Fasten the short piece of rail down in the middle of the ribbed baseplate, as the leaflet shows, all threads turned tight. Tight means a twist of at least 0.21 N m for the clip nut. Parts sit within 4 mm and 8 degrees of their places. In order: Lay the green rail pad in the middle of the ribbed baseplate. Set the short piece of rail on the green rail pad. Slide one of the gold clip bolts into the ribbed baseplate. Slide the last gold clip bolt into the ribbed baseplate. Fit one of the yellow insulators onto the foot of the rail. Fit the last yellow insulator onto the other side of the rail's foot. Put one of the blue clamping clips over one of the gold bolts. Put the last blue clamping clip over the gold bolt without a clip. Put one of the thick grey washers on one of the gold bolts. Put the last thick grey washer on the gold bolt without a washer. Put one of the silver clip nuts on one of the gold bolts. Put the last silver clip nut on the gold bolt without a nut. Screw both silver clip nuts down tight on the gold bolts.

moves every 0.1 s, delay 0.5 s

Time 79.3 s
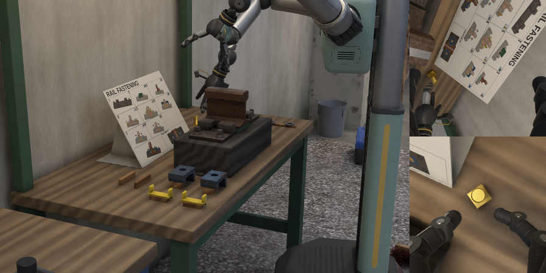C518 R499663868458591497493500600037t500472645i523602630m500526646r477601631e564556922 L498596793445582517416446492126t500575645i523398629m500426647r477397629e557517712

R497508500
R493516500500499500500
R492520499 L501500501
R492520500
R493518500
R494515499t500502500m500499500r500502498
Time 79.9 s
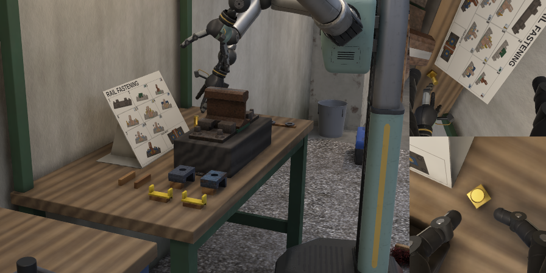C518 R499664869458591497493500600037t500472645i523602630m500526646r477601631e564557922 L498596793445582517416446492126t500575645i523398629m500426647r477397629e557517712

R496510499t500505500m500495500
R498505500t500508500m500492500
R500502500t500511500m500490500
Rt500503499i500501499m500496499r500502498 L501499500
R501499500t500508497i500499501m500488496r500500499
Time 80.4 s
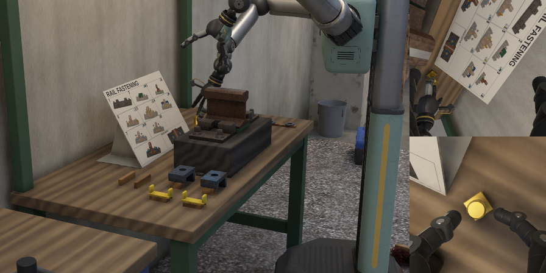C518 R494674869458591497492500600037t500472645i523602630m500526646r477601631e561564918 L498597793445582517416446492126t500575645i523398629m500426647r477397629e557517712

Rt500501500i500501499m500499500r500503497
Rt500502500m500497500r500503497
Rt500508498i500499501m500489496r500502498
Rt500514495i500496503m500479491r500498501
R501498500t500516493i500493506m500477489r500495504
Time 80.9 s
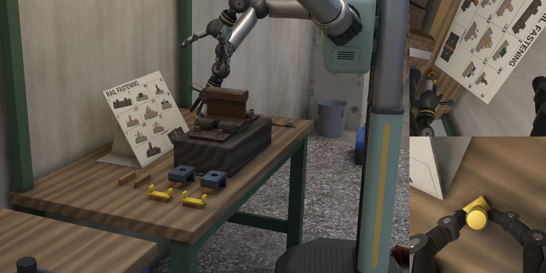C518 R493677868458591497492500600020t500480645i523601630m500518646r477600632e561566917 L498597793445582517416446492126t500575645i523398629m500426647r477397629e557517712

R501490500t500516493i500493506m500477489r500495504
R501480500i500494505r500497502
R501467499500498500500t500515494i500494504r500498501
R504457499500496500500r500498501
R505450497500495500500r500496502e509468508
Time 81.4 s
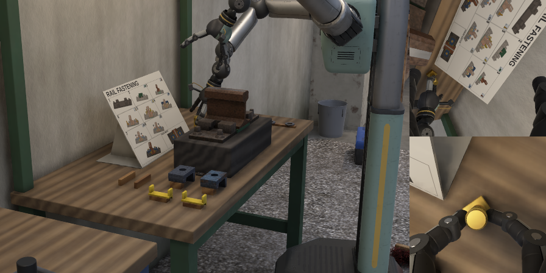C518 R493677868458591497492500600016t500482644i523598633m500515646r477595636e561566917 L498597793445582517416446492126t500575645i523398629m500426647r477397629e557517712

R508448494500493500500i500496502r500495503e510468507
R513449489500491500500i500495503r500495503e511469506
R520455484500490500500i500495503r500495503e510472503
R527463477500490500500i500495503
R533471471500489500500
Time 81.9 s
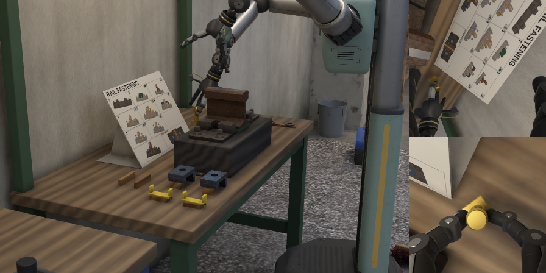C518 R494662868458591495489500599015t500482644i523589640m500515645r477589639e564554921 L498597793445582517416446492126t500575645i523398629m500426647r477397629e557517712

R538479467500489500500
R539485465500489500500
R539489465500489499500
R539490465500490499500
R539493465500491500500e491490481
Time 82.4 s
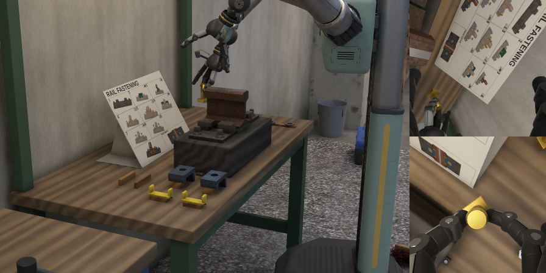C518 R506637857459591487469500595015t500482644i523583643m500516645r477583643e570540923 L498597793445582517416446492126t500575645i523398629m500426647r477397629e557517712

R538499465500491500500e488493477
R531511468499492500500e485504477
R523522475499493499500e484514479
R512525485
R503521494500499500500
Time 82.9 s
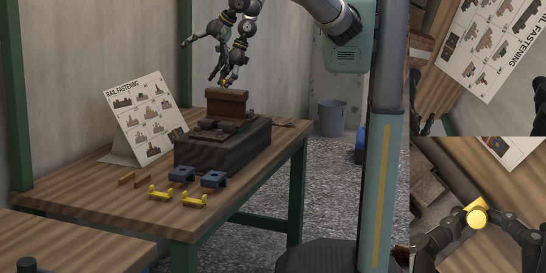C518 R524632839463591481453500588015t500482644i523582644m500516645r477582644e567534917 L498597793445582517416446492126t500575645i523398629m500426647r477397629e557517712

R501512498
hold
hold
hold
R499501499500501501500
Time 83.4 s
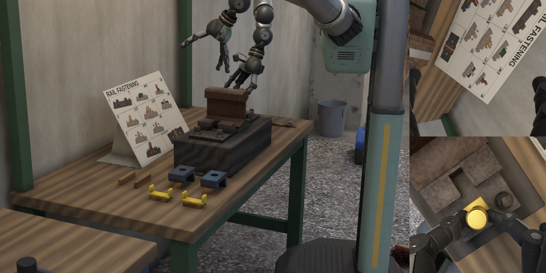C518 R536641825466591476443500582015t500482644i523582644m500515645r477582644e559540906 L498597792445582517416446492126t500575645i523398629m500426647r477397629e557517712

R497504498500502501500
R497506497500502501500
R497505496500502501500
R498502495
R498499494
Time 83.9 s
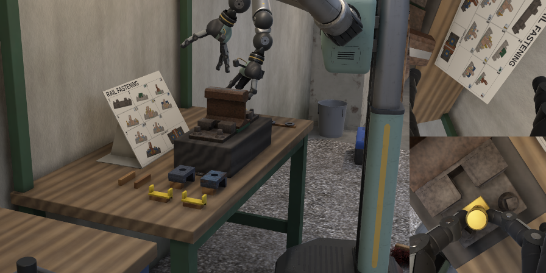C518 R536644825465591476443500582015t500482644i523582644m500516645r477582644e559541906 L498597793445582517416446492126t500575645i523398629m500426647r477397629e557517712

R499500494
R499500495
hold
hold
hold
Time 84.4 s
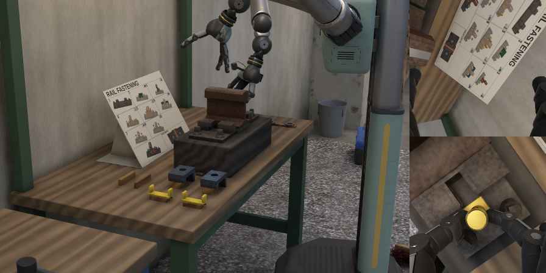C518 R534646823463590478446499584015t500482644i523582644m500515645r477582644e557543902 L498597793445582517416446492126t500575645i523398629m500426647r477397629e557517712

R501500500t500508497m500488495
R501500500500501500500t500501500m500499500
Rt500499500m500501500
hold
Rt500499500
R501500501t500499500m500500499
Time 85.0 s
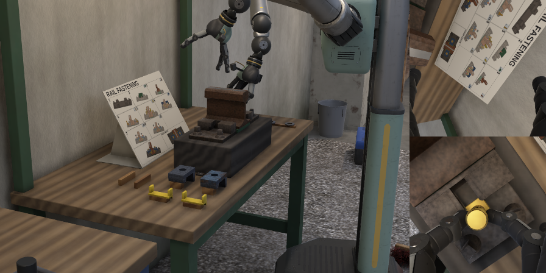C518 R533646821463590478446499584016t500482644i523582644m500516645r477582644e556543901 L498597793445582517416446492126t500575645i523398629m500426647r477397629e557517712

R506500504t500496500m500503500
R511499507t500501500i500520486m500498500r500520486
R510500509498499502500t500508498i500517489m500488497r500516489
R507502510496499505500t500515495i500508495m500478492r500507495
R503504511495499507500t500499501i500508493m500502501r500508493
R501505512493499508500t500498502m500506504
